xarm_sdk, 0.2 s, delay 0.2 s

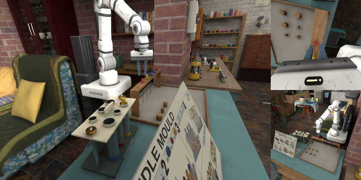R 413 -179 214, 0 0 -100, -97 -24 0, 22. Base. Camera 667 -841 416, -38 84 -39, 92 40 -5
arm.set_servo_cartesian([413.5, -178.6, 214.0, -179.9, 0.1, -76.1])
arm.set_gripper_position(167)
base.move(0.0, 0.0, 0.0)

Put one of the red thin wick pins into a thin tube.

arm.set_servo_cartesian([413.9, -178.7, 185.2, -179.9, 0.1, -76.3])
base.move(0.2, 0.0, 0.0)
